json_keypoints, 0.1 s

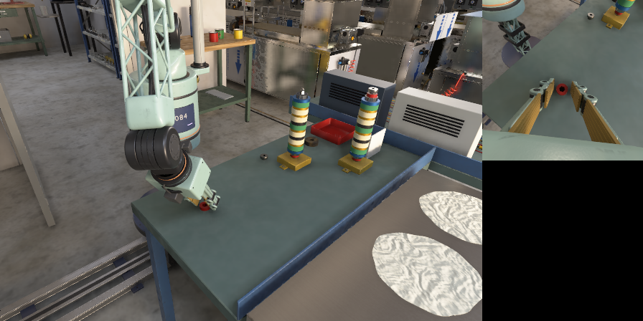R 648 -261 30, -27 51 -82, 88 47 0, 47. Camera 1252 -669 609, -63 58 -52, 67 75 2
{"arm": {"points": [680.4, -322.1, 127.4, 618.3, -276.7, 29.5, 677.1, -245.1, 29.6]}}

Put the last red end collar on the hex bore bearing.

{"arm": {"points": [679.8, -321.5, 128.0, 629.3, -270.7, 29.5, 666.1, -251.0, 29.6]}}
